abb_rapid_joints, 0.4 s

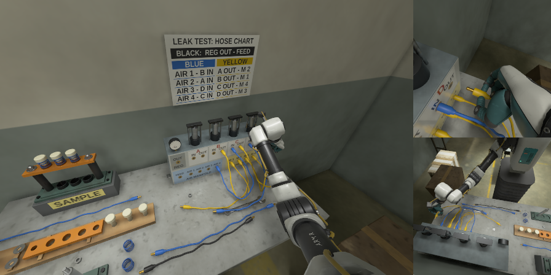R joints 36 34 78 3 -92 86, 544 -559 1008, 38 11 -92, -3 -99 -13, 2, tips 19 35 105, 18 59 107, 7 45 63, -10 43 56, -22 42 51. Torso joints 379. Base. Head -22 33. Camera 84 -39 1499, 76 -31 -56, -38 -93 0
MoveAbsJ [36.5,34.5,78.4,2.7,-92.4,86.3], vmax, fine, tool0;
g_MoveTo 2.0;
Set_thumb [19.0,34.9,105.3];
Set_index [18.5,59.1,107.2];
Set_middle [6.5,44.8,62.8];
Set_ring [-10.3,42.6,56.2];
Set_little [-22.1,41.9,51.0];
Set_torso [378.9];
Set_base [0.0,0.0,0.0];
Set_head [-22.0,33.1];

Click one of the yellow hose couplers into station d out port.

MoveAbsJ [40.2,30.5,68.6,-1.9,-85.6,85.3], vmax, fine, tool0;
g_MoveTo 0.0;
Set_thumb [20.7,56.0,92.2];
Set_index [23.3,37.1,90.2];
Set_middle [6.5,44.8,62.7];
Set_ring [-10.6,42.1,55.7];
Set_little [-21.4,41.4,51.0];
Set_base [0.1,-0.1,0.0];
